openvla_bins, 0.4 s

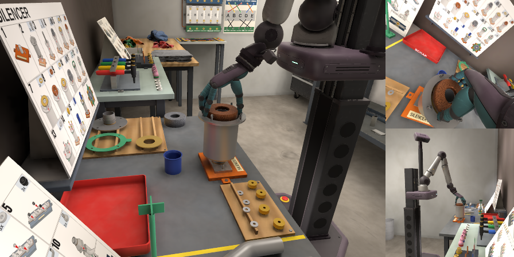R 86 -51 781, -2 91 42, -99 2 -11, 87, tips 14 -4 124, 21 98 127, 4 98 125, -13 94 121, -27 95 107. Base. Camera 469, 2 -91 -42

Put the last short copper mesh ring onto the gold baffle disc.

128 128 128 128 128 128 255 128 113 126 129 134 126 128 140 128 128 140 128 128 134 125 128 128 128
